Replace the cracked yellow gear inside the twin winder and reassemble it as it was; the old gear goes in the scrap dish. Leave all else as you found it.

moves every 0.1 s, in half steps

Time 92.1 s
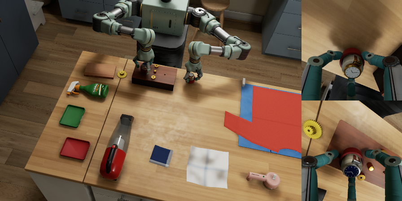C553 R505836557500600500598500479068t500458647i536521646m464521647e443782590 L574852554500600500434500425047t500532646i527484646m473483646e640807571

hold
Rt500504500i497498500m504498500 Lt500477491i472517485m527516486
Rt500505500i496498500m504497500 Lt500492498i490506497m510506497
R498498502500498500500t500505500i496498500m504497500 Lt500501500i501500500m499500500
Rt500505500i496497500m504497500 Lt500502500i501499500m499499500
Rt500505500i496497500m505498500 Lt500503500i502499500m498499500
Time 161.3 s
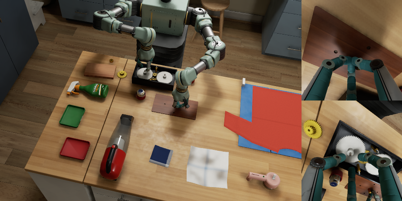C553 R506834558500600500598500479033t500476646i521512646m479512646e444779591 L553855504500600500433500426000t500507644i506497644m495496644e601795556

Lt500500502m500501502
Rt500501500i499499500m501499500 Lt500496500i496501500m503502500
Rt500508497i489494496m510494496 Lt500497499i495502498m504503498
R498506502t500501499i498499499m502499499 Lt500496498i494503497m505503497
R496528501t500499501i501501501m499501501 Lt500496498i494503497m506504497
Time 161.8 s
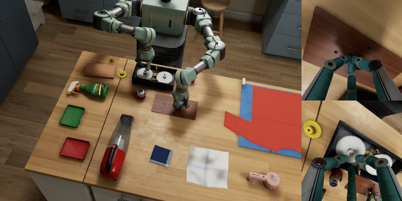C553 R506835558500600500598500480023t500480645i516509645m484509645e444779591 L553854504500600500433500426000t500508647i507497647m494496647e601795556

R494552501
R494560501
R496554503
R499530504
R499512504
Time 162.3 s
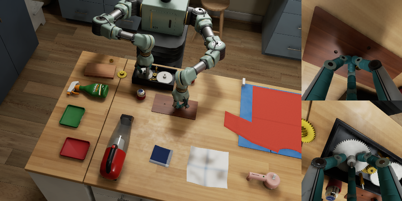C553 R505846558500600500598500480029t500477647i519511647m481511646e442787589 L553854504500600500433500426000t500508647i507497647m494496647e601795556

L501498504
hold
hold
Rt500505500i496497500m504497500 Li495502497m505503497
Lt500502499i500499498m499500498
Rt500505500i495497500m504497500 Lt500510499i508495499m491495499
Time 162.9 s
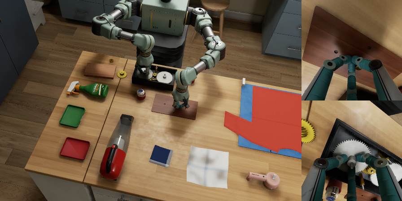C553 R505846558500600500598500480021t500482647i516509647m484509647e442787589 L553855504500600500433500426001t500509646i507496646m493496646e601795556

Rt500505500i495498500m504498500 Lt500514500i512492500m487493500
Rt500505500i495498500m504498500 Li511493501m488493501
Rt500501500i499500500m505498500
Rt500505498i494496497m506497497 Lt500503500m497498500
R500494502t500513493i484490490m515491490 L498492502t500501500
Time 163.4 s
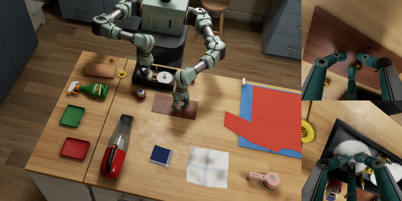C553 R505846558500600500598500480015t500484647i514508647m487508647e442787589 L553855504500600500433500426029t500523647i519489647m480489647e601795556

R500476502t500516491i479488486m519489487 L498474502
R500456502m518490489 L497448507
R500442502i480489488 L492428524
R496440501t500514493i481489488 L483420545
R481450485t500516491i478487485m520490487 L471430572
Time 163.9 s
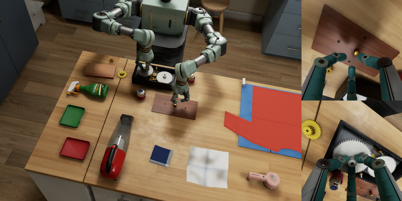C553 R505836557500600500598500480013t500486646i513508646m487507646e443781591 L552842509500600500433500426029t500523647i519489647m480489647e602789558

R462462466t500514493i481488488m517491489 L464446591
R436480444 L459466606
R419492428 L456478611
R410506420 L454486613
R409516418 L454490611
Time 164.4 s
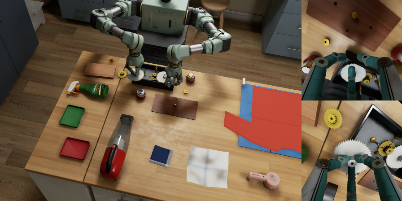C553 R491833545500600501598500480013t500486646i513508646m487506646e440779593 L543836529500600500433500426029t500523647i519489647m480489647e606783560

R414534421t500516492i478487486m520490488 L457494608
R421550430t500518490i476486483m522489485 L460496600
R438572445t500520489i474484481m525488483 L469498582
R455584463 L478498560
R476578480t500518490i476485483m522489485 L487498535
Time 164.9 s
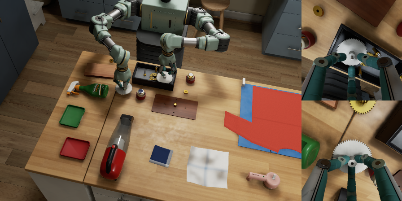C553 R474848529500600501598500480013t500486646i513508646m488506646e439788590 L535836551500600500433500426029t500523647i519489647m480489647e604783560

R491558493t500513493i481488488m517492490 L495498517
R500530500
R501512504
Rt500514493
hold
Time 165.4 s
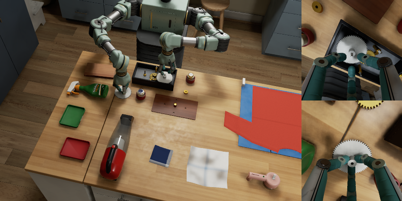C553 R474854529500600500598500480013t500486646i513508646m488507646e438793590 L534836552500600500433500426029t500523647i519489647m480489647e604783560

hold
hold
hold
R502498502 L498498502
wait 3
Rm518493490 L501518504
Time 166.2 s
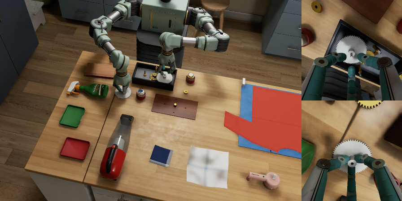C553 R474854528500600500598500480013t500486646i513508646m488507646e438793590 L534836552500600500433500426029t500523647i519489647m480489647e604783560

L503540504
L505554503
L502548502
L502530502
R501498504
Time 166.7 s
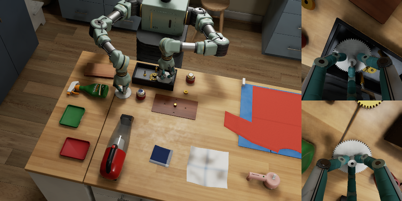C553 R474854528500600500598500480013t500486646i513508646m488507646e438793590 L535845552500600500433500426029t500523647i519489647m480489647e604789558

hold
hold
hold
Rt500510495i485490491m514494493 L500498502t500496500i496502500m504502500
Rt500504499i495497498m505498498 L500498502500498500500t500495500i495503500
Rt500499500i501500500m499500500 Lt500495500m504502500
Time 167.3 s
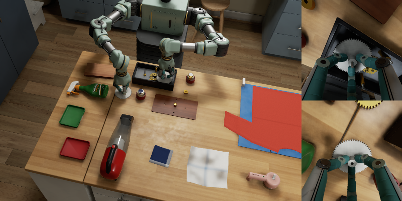C553 R474854529500600500598500480015t500485647i514508647m487507646e438793590 L535846552500600500433500425022t500519647i516491647m483490647e605789558

Rt500498500i502501500m498501500 Lt500495500i495503500m504503500
Rt500497500i502501500m498502500 Lt500495500i495503500m504503500
R500498502t500496500i503502500m497502500 Lt500500499i499501500m504503500
R500494502t500492500i507504500m493504500 Lt500498499i498502499m501501499
R500486502i506503500 L500494502t500490495i488507493m511506494
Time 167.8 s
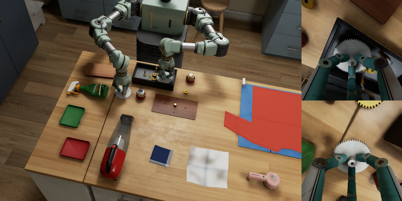C553 R474854528500600500598500480028t500478647i519511647m482511646e438793590 L535846552500600500434500425016t500517647i514492647m486493647e605789558

R503466504 L500476502t500482491i479512486m519510487
R507446507 L500454502t500483492i480512487m518510488
R525428518 L501436504
R550424532 L507432503498502500500m516511490
R575436546 L534436496
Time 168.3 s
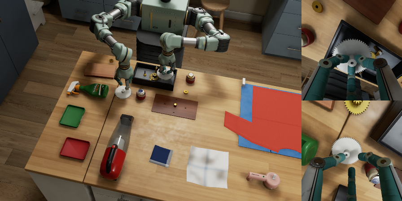C553 R479841532500600500598500480034t500475647i522512647m479512646e440786591 L535835552500600500433500426013t500515646i512492646m488492646e604783560

R590454554 L567444489
R599470559 L602460481t500482491i479514486m519513488
R605480560 L620476478t500480489i477515483m521514485
R606488562 L628488477t500482490i479514485m519513487
R604492562 L628494477t500484492i482512488m516511490
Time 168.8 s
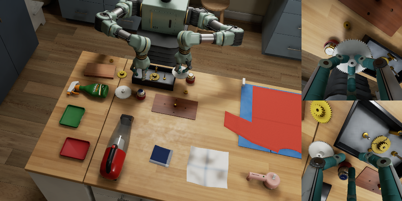C553 R502836544500600500598500480034t500475647i522512647m478512646e447780589 L559828546499600500433499426013t500515646i512492646m488493646e623779568

R597494561 L624496477
R588496556 L616496479
R573498547 L594498482m516512490
R552498534 L569498489
R528498520 L538498496
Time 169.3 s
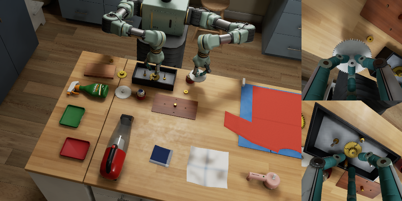C553 R520836554500600500598500480034t500475647i522512647m478512646e456780586 L582829542499600500433499426013t500515647i512492646m488493646e640781577

hold
R499498504
hold
L498496502
R500502502 Li483513489
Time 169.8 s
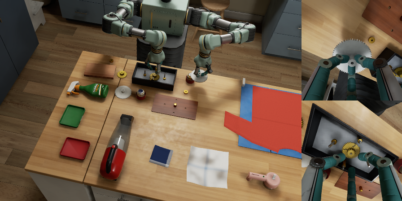C553 R520836555500600500598500480034t500475647i522512647m478512646e457780586 L583828542500600500433500426013t500515647i512492646m488493646e642781578

R498524502
R496550501
R494564501
R494560501
R496538503
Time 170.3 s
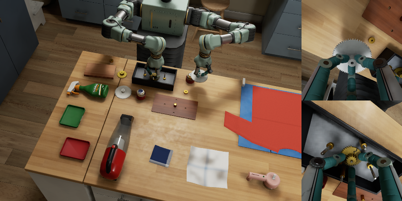C553 R520847554500600500598500480034t500475647i522512647m478512646e456787584 L583828542500600500433500426013t500515647i512493646m488493646e642781578

hold
hold
hold
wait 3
Lm515513489
R496498503
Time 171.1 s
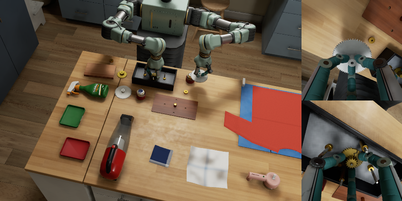C553 R520848555500600500598500480034t500475647i522512647m478512646e455788583 L583828542500600500433500426013t500515647i512493646m488493646e642781578

hold
hold
hold
Rt500504500i495498500m503498500
R498496502t500505500m504498500
Rt500505500i495497500m504498500
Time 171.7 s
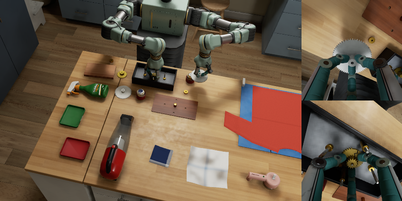C553 R520848554500600500598500480028t500478647i519511647m480511647e455788584 L583828542500600500433500426013t500515647i512493646m488493646e642781578

Rt500505500i495497499m504498500
Rt500505500i495497500m504498500
Rt500505500i497499500m504498500 Lt500483491i483514489m515512490
Rt500499500i500500499m502499500
R498494502t500507496i490494494m509495495
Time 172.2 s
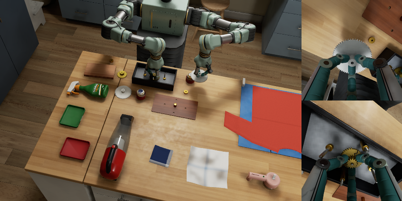C553 R519848554500600500598500480021t500483647i516510647m484509647e455788584 L583828542500600500433500426013t500516647i512493647m488493646e642781578

R498476502t500514493i481489489m517490490
R498454502t500514493
R493438507
R480434515t500514493i481489489m517491490
R451444533t500512494i483490490m516492491
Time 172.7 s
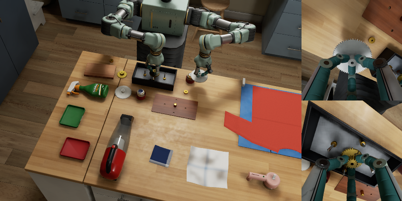C553 R519839555500600500598500480017t500484646i515509646m485508646e455782586 L583828542500600500433500426013t500516647i512493647m488493646e642781578

R419458550i483489490
R397480564
R390494569
R388508569
R390516569t500514493i481488488m519491489
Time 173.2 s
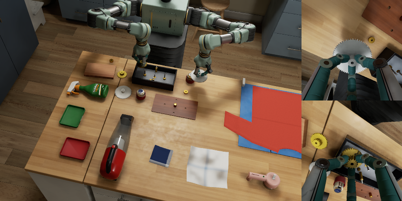C553 R500834566500600500598499480017t500484646i515509646m485508646e433780597 L582828542500600500433500426013t500516647i512493647m488493646e642781578

R393528566t500516491i479487486m521490487
R399544563t500518490i476486484m523489485
R415564553
R436578541t500512494i483489490m517493491
R463574524
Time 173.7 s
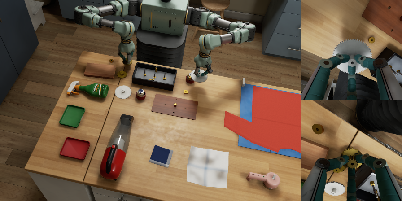C553 R477846581501600500598499480017t500485646i515509646m485508646e413789611 L582828542500600500433500426013t500516647i512493647m488493646e642782578

R484560513
R497534505
R500514502
hold
hold
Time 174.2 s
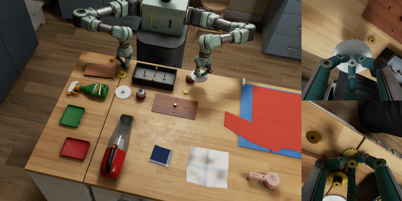C553 R475854582500600500598500480017t500485646i515508646m486508646e411794612 L583828542500600500433500426013t500516647i512493647m488493646e642781578

Rt500506498i491494496m509496496 Li483514488m514513490
Rt500501500i499500500m501500500
Rt500499500i501501500m499501500
R500498502t500498500i502501500m498501500
R500494502t500496499i503501499m497502499
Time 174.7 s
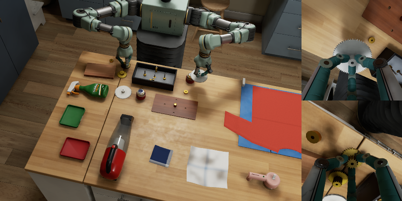C553 R475854582500600500598500480021t500482646i517510647m484509646e411794612 L583828542500600500433500426013t500516647i512493647m487494646e642781578

R500488502t500494500i505503500m495503500
R500472502t500494500
R500460498500504500500
R494458479500520500500
R490466455500540500500
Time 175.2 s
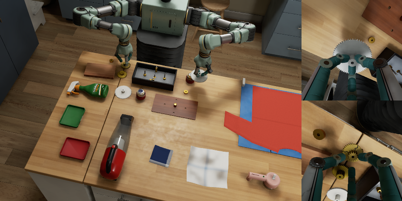C553 R474848580500600500596500473033t500475646i522512647m479512646e412791612 L583828542500600500433500426013t500516647i512493647m487494646e642781578

R484478428500558500500
R481488412498566500500
R483500422498560500500
R488508441498546500500
R493508471500528500500
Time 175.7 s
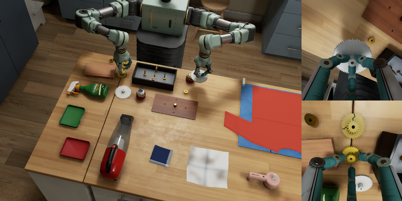C553 R471847564500600500578500437034t500475646i522513647m479512646e416791608 L583829541500600500433500426013t500516647i512493647m487494646e642781578

hold
R498498500
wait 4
Lt501482490m513512491
R503498504
hold
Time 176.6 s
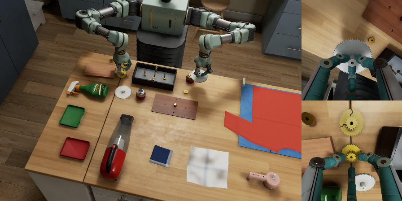C553 R471847562500600500574500433034t500475646i522513647m479512646e416792607 L583828542500600500433500426013t500516647i512493647m487494646e642781578

hold
hold
R498510502
R496522503
R496532503
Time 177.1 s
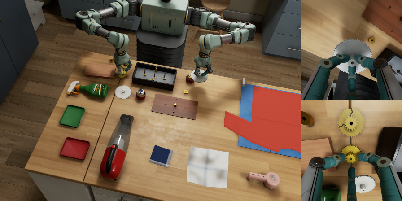C553 R471850562500600500574500433034t500475646i522513647m479512646e416793607 L583828542500600500433500426013t500516647i512493647m487494646e642781578

R496534503
R498524502
hold
hold
hold
Rt500503500i496498499m503498500
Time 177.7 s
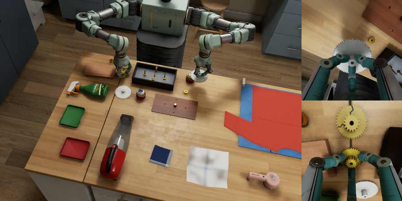C553 R471854562500600500574500433034t500476646i522512647m479512646e415796606 L583828542500600500433500426013t500516647i512493647m487494646e642781578

R500498502500498500500t500504500i495497499m504498500
Rt500504500i495497500
Rt500504500i496498500m504498500
Rt500504500i496498500m504498500
Rt500504500i496498500m504498500
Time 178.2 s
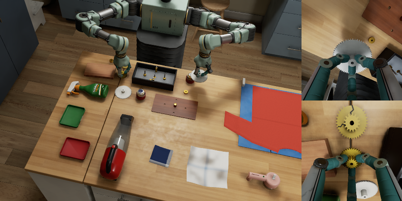C553 R471854562500600500575500433021t500482646i516509647m484509647e415796606 L583828542500600500433500426013t500516647i512493647m487494646e642781578

R498496502t500499500i498499500m500499500
R498492502t500506497i492495495m509495495
R503470504500496500500t500513493i483490489m517490489
R511444502498490500500t500519490i478487485m523487485
R534418498498480500500
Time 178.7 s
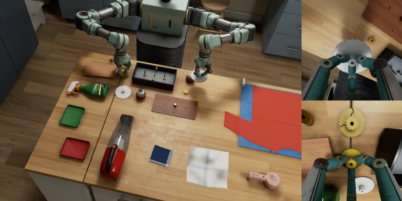C553 R472848562500600500577500436017t500483645i513508645m486508645e416793606 L582828542500600500433500426013t500516647i512493647m487494646e642781578

R560408492500472500500
R591418489500468500500
R609436486500468500500
R623460484500468500500
R625474483500468500500
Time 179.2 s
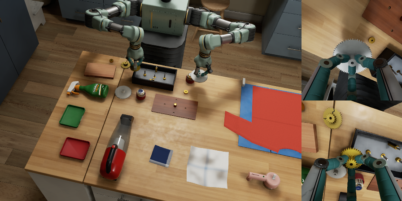C553 R494834559500600500590500457016t500483645i513508645m486508645e432782597 L583828542500600500433500426013t500516647i512493647m487494646e642781578

R627486483500468500500
R623494484500468500500
R607506486500472500500
R585516490498476498500
R550530494498484498500
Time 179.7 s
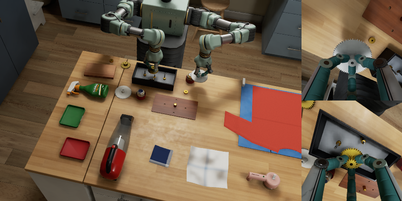C553 R517834555499600500597501476016t500483645i513508645m486508645e455780587 L583829542500600500433500426013t500516647i512493647m487494646e642781578

R520536499i480487487m522489487
R502528502
hold
hold
hold
